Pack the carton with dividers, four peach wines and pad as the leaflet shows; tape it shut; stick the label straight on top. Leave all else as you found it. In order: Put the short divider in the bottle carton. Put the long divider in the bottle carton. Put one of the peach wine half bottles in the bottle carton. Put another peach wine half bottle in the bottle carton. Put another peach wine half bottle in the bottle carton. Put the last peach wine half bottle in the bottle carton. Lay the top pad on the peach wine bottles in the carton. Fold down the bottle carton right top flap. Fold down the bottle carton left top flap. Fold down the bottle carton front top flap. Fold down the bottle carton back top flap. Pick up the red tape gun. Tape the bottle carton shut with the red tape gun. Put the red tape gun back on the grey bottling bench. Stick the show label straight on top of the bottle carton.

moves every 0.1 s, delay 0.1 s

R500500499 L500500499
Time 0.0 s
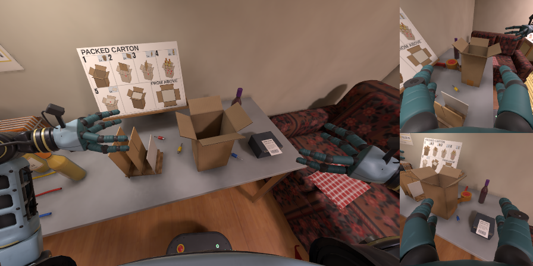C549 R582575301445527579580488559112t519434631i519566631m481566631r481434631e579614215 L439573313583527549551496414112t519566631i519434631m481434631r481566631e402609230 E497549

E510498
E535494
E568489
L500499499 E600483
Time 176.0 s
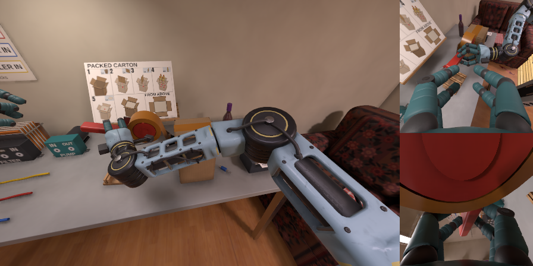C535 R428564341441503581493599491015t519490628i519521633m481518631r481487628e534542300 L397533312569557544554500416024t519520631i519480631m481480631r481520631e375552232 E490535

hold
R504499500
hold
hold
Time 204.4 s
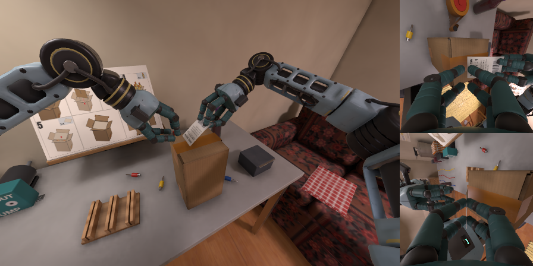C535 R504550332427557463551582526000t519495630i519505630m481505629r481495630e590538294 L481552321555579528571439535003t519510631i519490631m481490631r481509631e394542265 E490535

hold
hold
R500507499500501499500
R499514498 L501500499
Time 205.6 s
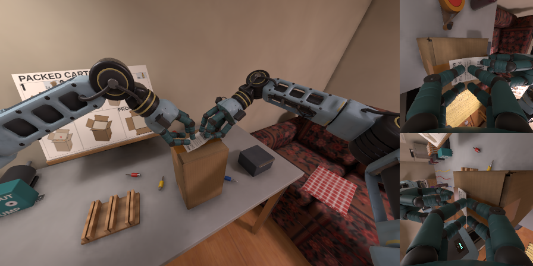C535 R505563333426558464552582525000t518495630i519505630m481505629r481495630e593542293 L491561326556579526571438534004t519510631i519490631m481490631r481509631e401544271 E490535

L505515501
L504513500500500500500
L502508500
Rt500520489i500472482m500475483r500529479
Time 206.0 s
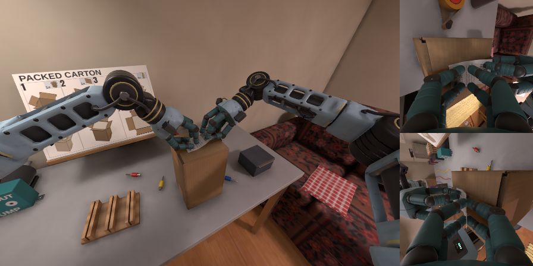C535 R506563333426558464552582525000t519495630i519505630m481505629r481495630e594542293 L493565327556579527571438534002t519510631i519491630m481492630r481509631e401546272 E490535

Rt500507497i500490495m500491495r500511494
Rt500499500i500501500m500501500r500499500 Lm500497501
Rt500497500i500503500m500503500r500497500 Li500497502m500496501
Rt500495500i500505500m500504500r500495500 Lm500495502
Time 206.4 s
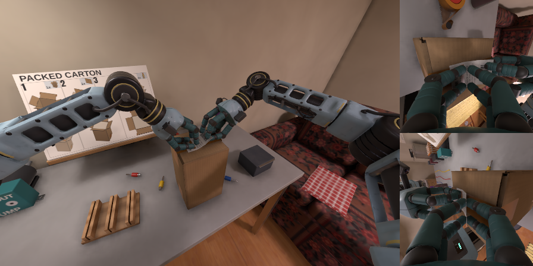C535 R506563333426558465552582525000t519493631i519506630m481507630r481493631e593542294 L493565327556579527571438534001t519510631i519492630m481493630r481509631e401546272 E490535

Rt500493500i500508500m500507501r500493500 Li500496502
Ri500509500m500507501 Li500495502
Ri500508500m500504501 Lm500494502
Li500494503
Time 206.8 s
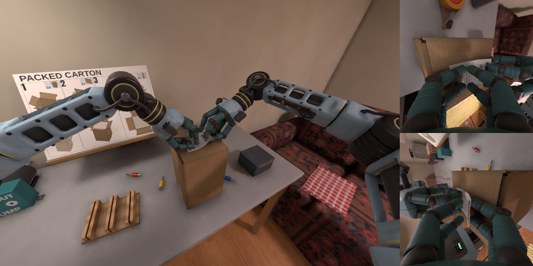C535 R506563333427558464552582525013t519486631i519515630m481514631r481486631e593542294 L493565327556579527571438534001t519510631i519492630m481492630r481509631e401546272 E490535

Ri500503501 Lm500493503
Li500494503
Ri500501501 Li500493503m500493503
Ri500500501 L500503499m500492503
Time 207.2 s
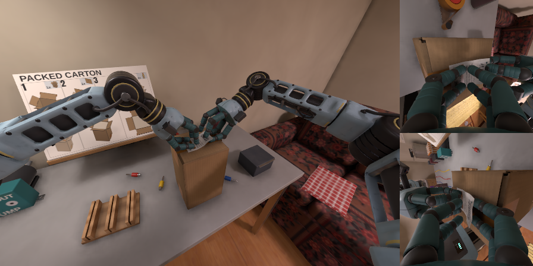C535 R506563333427558464552582525014t519486631i519516631m481514631r481486631e593542294 L493565327556579527571438534002t519510631i519492631m481492631r481509631e401546273 E490535

Li500493502
Ri500499500 Li500492502
Ri500499500 Lm500491503
Rt500498500i500501500m500502500r500498500
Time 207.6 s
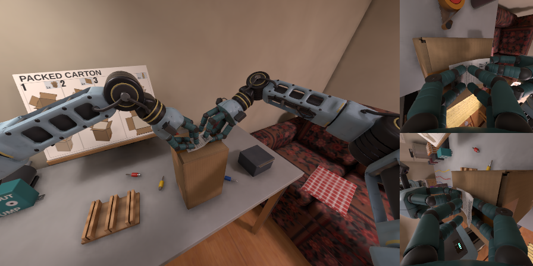C535 R506563333427558464552582525014t519486631i519516631m481514631r481486631e593542294 L493565327556579527571438534002t519510631i519492631m481492631r481509631e401546272 E490535

R503499501 Li500491503
R510498504 Lm500490503
R519497509
R527495513t500499500i500502500m500502500r500499500 Li500490503
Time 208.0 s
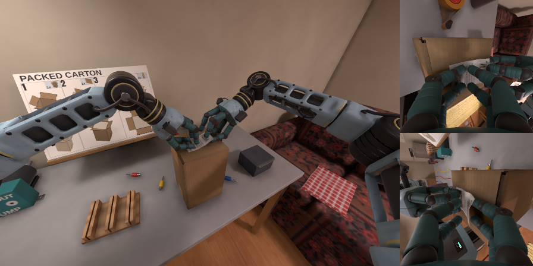C535 R508563334427558464552582525016t519484631i519516632m481516631r481484631e594542294 L493565327556578527571438533002t519510631i519491631m481491631r481509631e402546273 E490535

R533491516t500493500i500509499m500507500r500493500 Lm500489503
R534484516i500507499
R534478517
R536473518i500501500e491489503
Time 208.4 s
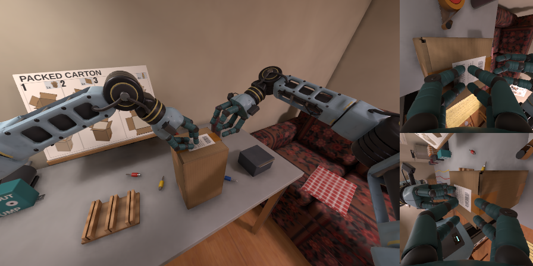C535 R520558340426558465552582525029t519478631i519523631m481522631r481478631e594542293 L493565327556578527571438534003t519510631i519490631m481490631r481509631e401546273 E490535

R532474515
R526479512 Li500490503
R516487507
hold
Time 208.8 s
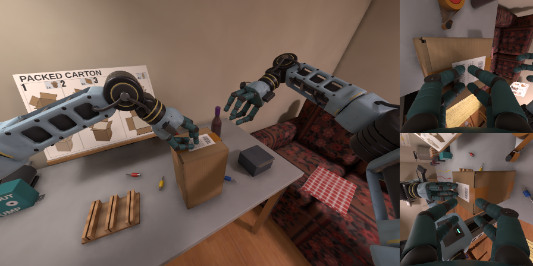C535 R530551345426558465552582525030t519477631i519523631m481523631r481477631e592539294 L493565327556578527571438534003t519510631i519490631m481490631r481509631e401546273 E490535

hold
R499499499 Lm500489503
hold
hold
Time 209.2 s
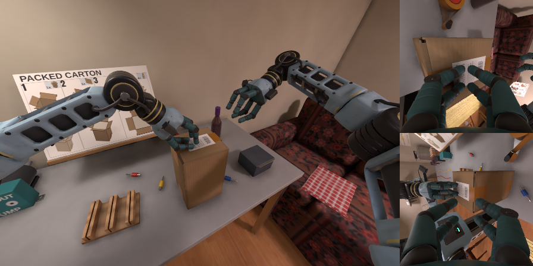C535 R530550345426558464552582525030t519477631i519523631m481523631r481477631e591539294 L493565327556578527571438534003t519510631i519490631m481490631r481509631e401546273 E490535

Lm500489504
hold
R499500500 Li500490503
hold
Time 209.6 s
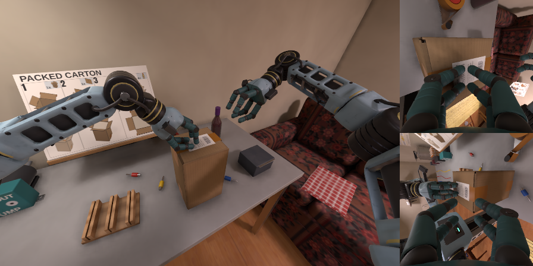C535 R530550345427558464552582525030t519477631i519523631m481523631r481477631e591539294 L493565327556578527571438534003t519510631i519490631m481490631r481509631e401546273 E490535

hold
hold
L504504501
L508505503
